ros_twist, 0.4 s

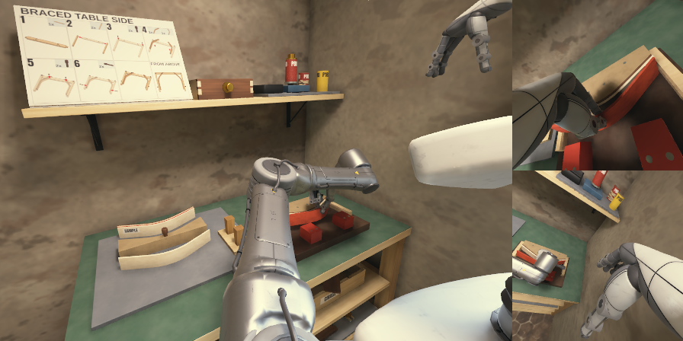R 469 -323 560, 0 0 -100, 100 0 0, 104, tips 9 -10 133, 25 112 135, 7 113 135, -11 113 131. L 702 -114 94, -4 7 -100, -84 -54 0, 0, tips 17 -43 133, 18 -58 135, 7 -49 68, -11 -46 60. Base. Camera -45 267 525, 93 -18 -32, -20 -98 -3

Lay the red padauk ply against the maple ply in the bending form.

right_twist: {linear: {x: -0.001, y: 0.001, z: 0.000}, angular: {x: 0.00, y: 0.00, z: 0.00}}
right_gripper: {position: 0.104}
right_thumb: {thumb_x: 0.000, thumb_y: 0.000, thumb_z: 0.000}
right_index: {index_x: 0.000, index_y: 0.000, index_z: 0.000}
right_middle: {middle_x: 0.000, middle_y: 0.000, middle_z: 0.000}
right_ring: {ring_x: 0.000, ring_y: 0.000, ring_z: 0.000}
left_twist: {linear: {x: -0.002, y: 0.002, z: -0.044}, angular: {x: -0.13, y: -0.07, z: 0.00}}
left_gripper: {position: 0.000}
left_thumb: {thumb_x: 0.000, thumb_y: 0.000, thumb_z: 0.000}
left_index: {index_x: 0.000, index_y: 0.000, index_z: 0.000}
left_middle: {middle_x: 0.000, middle_y: 0.000, middle_z: 0.000}
left_ring: {ring_x: 0.000, ring_y: 0.000, ring_z: 0.000}
cmd_vel: {linear: {x: 0.000, y: 0.000}, angular: {z: 0.000}}
